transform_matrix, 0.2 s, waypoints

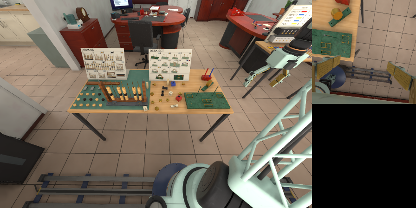R 625 -511 980, 0 0 -100, 0 -100 0, 176. Base. Camera 55 211 1482, 62 1 -79, 1 -100 0
matrix: 1.000 0.000 0.000 0.625 0.000 -1.000 0.000 -0.511 0.000 0.000 -1.000 0.980; gripper: 0.176
base: 0.000 0.000 0.000

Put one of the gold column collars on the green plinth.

matrix: 1.000 0.000 0.000 0.625 0.000 -1.000 0.000 -0.511 0.000 0.000 -1.000 0.960
